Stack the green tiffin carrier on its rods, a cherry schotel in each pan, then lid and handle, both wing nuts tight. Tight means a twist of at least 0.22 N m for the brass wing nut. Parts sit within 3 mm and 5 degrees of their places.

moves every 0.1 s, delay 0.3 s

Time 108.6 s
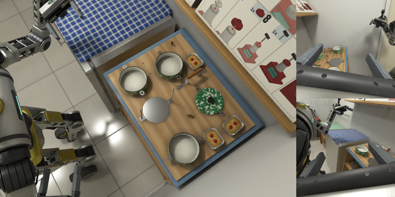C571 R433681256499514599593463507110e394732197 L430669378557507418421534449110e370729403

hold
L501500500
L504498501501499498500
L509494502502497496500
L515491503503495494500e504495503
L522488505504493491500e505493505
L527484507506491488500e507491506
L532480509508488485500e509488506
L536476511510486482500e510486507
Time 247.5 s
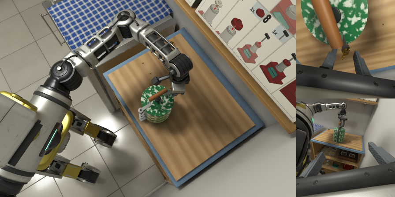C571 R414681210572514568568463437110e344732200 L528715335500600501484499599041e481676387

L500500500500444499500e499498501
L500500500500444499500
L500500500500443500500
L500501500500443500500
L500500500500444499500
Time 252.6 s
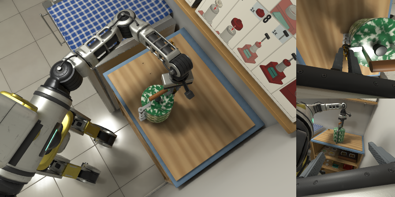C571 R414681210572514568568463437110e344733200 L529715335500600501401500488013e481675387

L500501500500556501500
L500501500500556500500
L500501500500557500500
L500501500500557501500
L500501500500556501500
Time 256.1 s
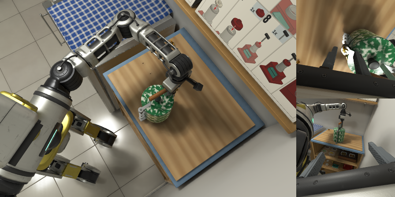C571 R414681210572514568568463437110e344733200 L528715335500600500435500424041e481676387

L500500500500443499500
L500500500501443500500
L500500500500444500500
L500500500500444500500e500496499
L500500500500444500500
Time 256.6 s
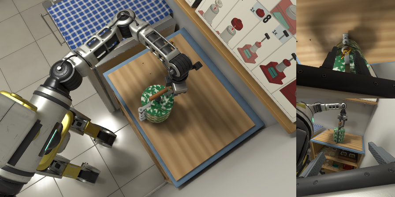C571 R414681210572514568568463437110e344732200 L528715335500600500533500406041e481676387

L500499499500444500500
L500500500500444500500
L500501500500443500500
L500501500500447500500
L500500500500467500500
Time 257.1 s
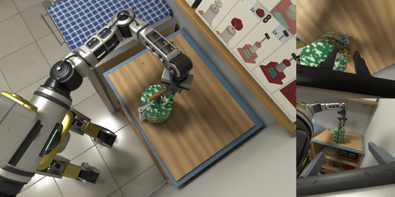C571 R414681210572515568568463437110e344733200 L528715335500600500598500480041e481675387

L500499500500488500500
L500500500
hold
L500500500500500500460
hold
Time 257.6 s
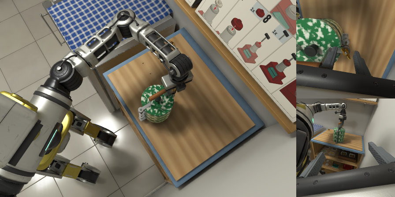C571 R414681210572514568568463437110e344733200 L528715335500600500592500540041e481675387

L501500500
hold
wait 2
L501500500500504500500
L501500500500523500500
L501500500500544500500e500498500
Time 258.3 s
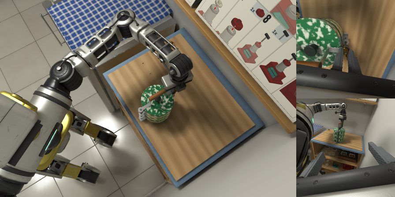C571 R413681210572514568568463437110e344733200 L528715335500600500592500540013e481675387

L501500500500555500500
L500500500500557500500
L500500500500556500500
L500500500500556500500
L501500500500556500500
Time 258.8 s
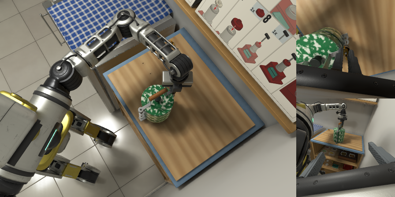C571 R413681210572514568568463437110e344732200 L528715335500600500599500488013e481675387

L501500500500557500500e500497499
L501500500500557500500
L500500500500556500500
L500500500500556500500
L500500500500556500500
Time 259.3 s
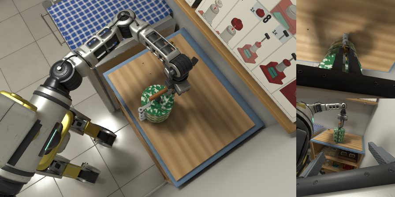C571 R413681211572514568568463437110e344732200 L528716335500600500540500408013e481675387

L500500500500556500500
L500500500500557500500
L500500499500557500500e500498500
L500500499500556500500
L500500499500556501500
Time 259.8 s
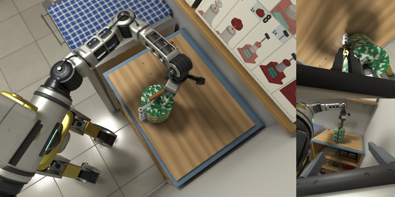C571 R414681210572514568568463437110e344733200 L528716335500600500442501419013e481676387

L500500500500557501500
L500500500500557500500
L500500500500556500500
L500500500500556500500
L500500500500557500500e500497499
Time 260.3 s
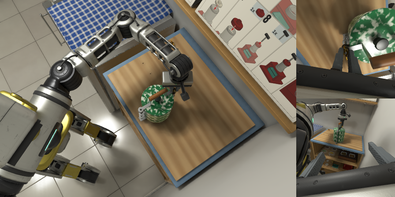C571 R414681210572514568568463437110e344732200 L529716335500600501400500509013e481676387

L500500500500557501500
L500500500500556501500
L500500500500556500500
L500500500500556500500
L500500500500556500500
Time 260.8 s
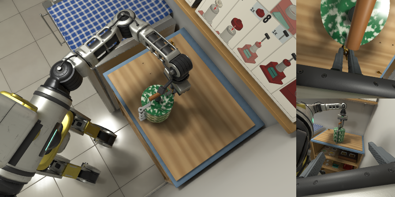C571 R414681210572515568568463437110e344733200 L529716335500600500458500591013e481676387

L500500500500553500500
L500500500500534500500
hold
L500500500500502500500
hold
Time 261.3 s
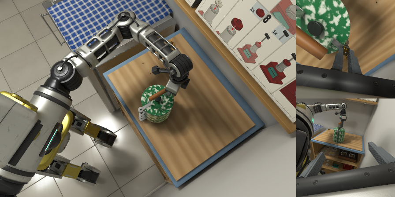C571 R414681210572514568568463437110e344733200 L529716335500600500554500584013e481677387

hold
L500500500500500500523
hold
hold
hold
hold
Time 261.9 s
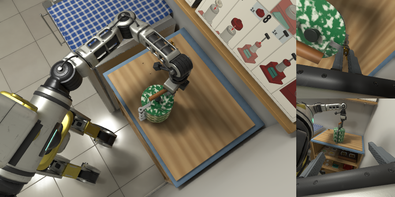C571 R414681210572514568568463437110e344733200 L529716335500600500564500577015e481677387

L500498500500497500500
L500496500500495500500
L500494500500494500500e500496500
L500494500500493500500e500493499
L500494500500493500500e501497499
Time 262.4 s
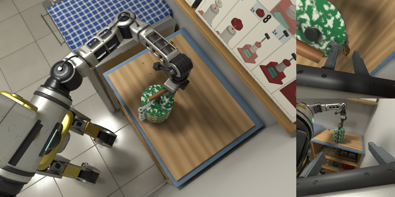C571 R414681210572514568568463437110e344733200 L529715335500600500561500579036e481677387

L500495500500494500500e501500499
hold
hold
hold
L495496507500496501486
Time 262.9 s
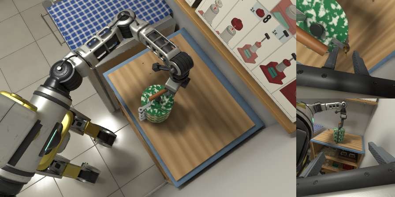C571 R414681210572514568568463437110e344732200 L529713335500600500552500585036e481675386

L490494516498491501500
L484497528496483503500
L481502536495475504500
L482506538494470505500
L484508537493468506500
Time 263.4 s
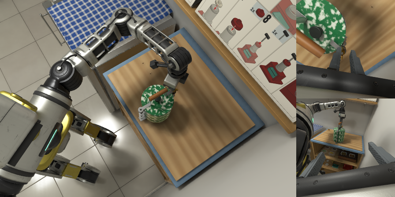C571 R414681210572514568568463437110e344732200 L525711341498600497540503592022e476676391

L487509536493468506500
L491509534494468506500
L493509533494467506500
L494509531493467506500
L496509531493467505500e476504509
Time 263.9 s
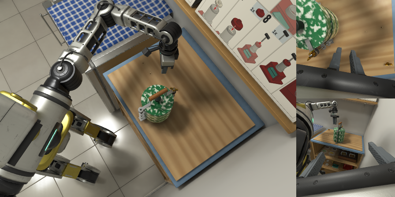C571 R414681210572514568568463437110e344732200 L517715359494599484488515598022e461678401

L498509531494468505500e478505507
L499508530493468505500e481503506
L500509530493468506500e482501505
L502509531493468506500e485501503
L503510531494468506500e487502502
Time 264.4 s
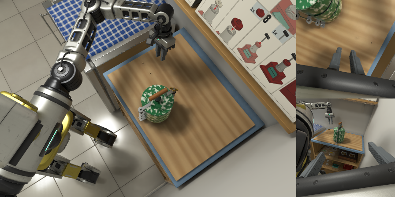C571 R414681210572515568568463437110e344733200 L515720376498595469433522571022e447680406

Re500501500 L505510532494467505500e489502502
L506510533494467505500e491501500
L507509534493467505500e495500501
L509511535493468505500e498500500
L511512536494468505500e503501500
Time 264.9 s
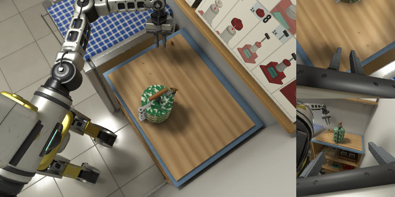C571 R414681210572514568568463437110e344733199 L517725392511591459403519516022e440681408

L514511538494468505500
L516512540494469505500
L517512539495472505500
L515510531496480504500
L512506521498487502500
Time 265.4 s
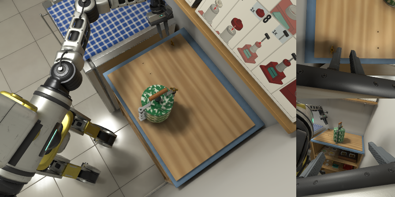C571 R414681210572514568568463437110e344733200 L522730412527587459410507457022e440681408

L506503511
L502501504500498500500
L500501500
hold
L500501499
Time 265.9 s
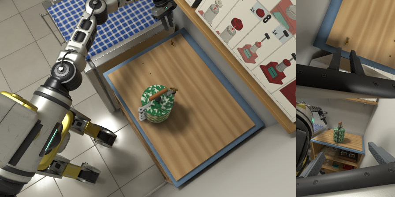C571 R414681210572514568568463437110e344733200 L528734424533587463425500434022e450680406

L502508497
L505517494
L508526491500501500500
L509531489
L508529490501501500500
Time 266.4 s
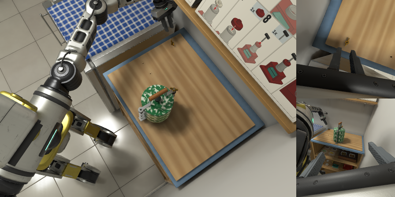C571 R413681210572514568568463437110e344733200 L529737423533587463425500433022e450680406

L507524492
L505519494
L504515496
L502509497
hold
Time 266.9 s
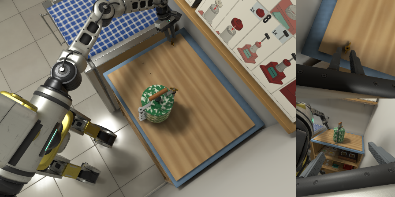C571 R414681210572514568568463437110e344733200 L533751418532587463424500435022e456681404

L500500500
hold
L500500500500500500478
hold
hold
hold
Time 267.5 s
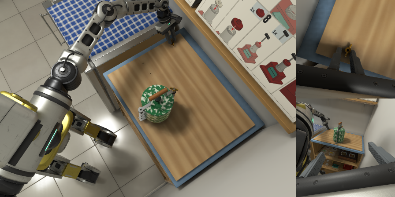C571 R414681210572514568568463437110e344733200 L534754418533587463424500435022e458682403

L500499499
L498493494
L496486487499500500500
L492479477499501500500
L488475468500503500500e467499509
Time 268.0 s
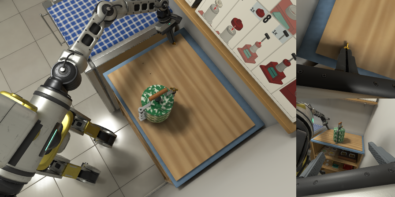C571 R414681210572514568568463437110e344733200 L534754417532587463424500435002e457682403

L486473461500504500500e467500508
L484474457499505500500e472500506
L484476455499506500500
L483478455500507500500
L483478454500507501500
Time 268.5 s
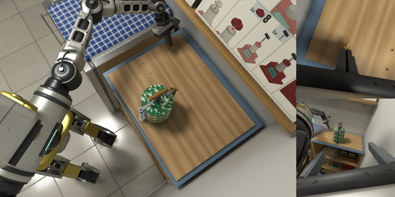C571 R414681210572514568568463437110e344733200 L529743404531587462422501437002e443681407

L483478454499507501500
L483478454499508500500e492501501
L482479454499508500500
L483479454499507500500
L483479454499507501500
